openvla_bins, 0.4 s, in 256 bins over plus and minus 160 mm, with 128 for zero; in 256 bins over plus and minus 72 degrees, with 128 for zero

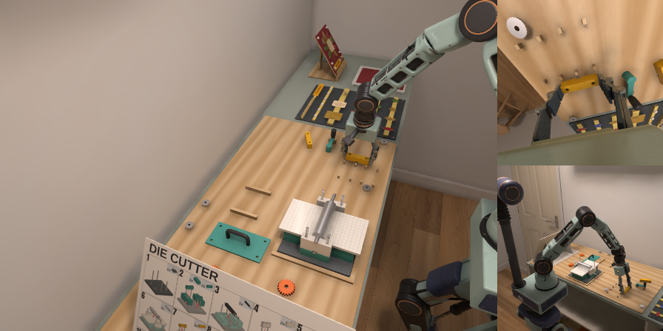R 383 -35 1226, 16 57 81, -89 -28 37, 79. Base. Camera 1657, -4 -76 -65

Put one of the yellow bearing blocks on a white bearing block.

106 121 73 128 128 128 127 128 128 128
